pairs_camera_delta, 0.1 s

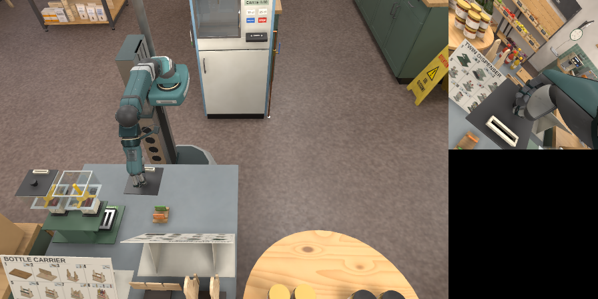R -297 108 1079, 4 65 76, 3 76 -65, 18, tips 15 30 125, 24 61 126, 6 64 125. Base. Camera 2067, -5 -64 -76

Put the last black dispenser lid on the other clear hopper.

position x=-1 y=+0 z=+0 grip=-15 thumb thumb_x=+2 thumb_y=+12 thumb_z=-3 index index_x=-2 index_y=-8 index_z=-2 middle middle_x=+0 middle_y=-4 middle_z=-2 | base forward=-63 left=+0 turn_left=+0.2
